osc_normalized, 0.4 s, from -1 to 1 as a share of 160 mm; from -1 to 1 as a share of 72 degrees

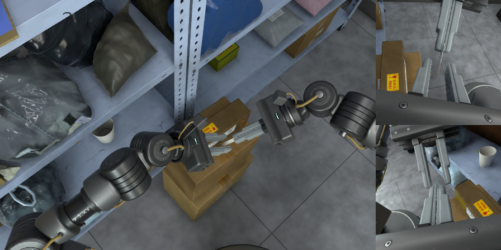R 473 140 823, -33 82 -47, 93 37 0, 0. L 458 176 812, 31 -77 -56, -93 -38 0, 22. Camera 152 269 1646, 39 0 -92, 7 -100 3

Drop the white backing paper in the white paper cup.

[0.000, 0.000, 0.000, 0.000, 0.000, 0.000, 1.00, 0.002, 0.002, 0.001, 0.000, 0.000, 0.000, 0.74]
